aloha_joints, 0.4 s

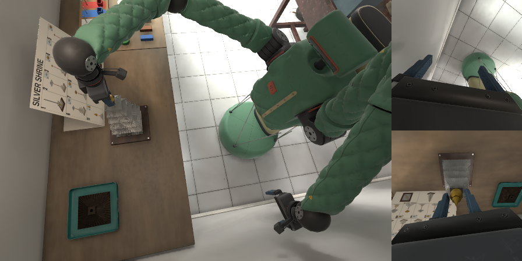R joints 114 27 -92 71 -74 105 -134, 899 -144 294, 1 0 -100, 2 100 0, 37. L joints 167 -11 140 137 26 43 123, 440 455 130, 0 0 -100, 0 -100 0, 110. Torso joints 380. Base. Camera 772 230 880, -19 -25 -95, -92 38 9
[2.915, -0.199, 2.452, 2.389, 0.449, 0.745, 2.143, 1.00, 1.981, 0.479, -1.599, 1.237, -1.287, 1.833, -2.331, 0.34, 0.380, 0.000, 0.000, 0.000]

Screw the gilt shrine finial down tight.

[2.917, -0.200, 2.451, 2.388, 0.448, 0.748, 2.143, 1.00, 1.974, 0.480, -1.583, 1.236, -1.291, 1.841, -2.647, 0.00, 0.379, 0.000, 0.000, 0.000]
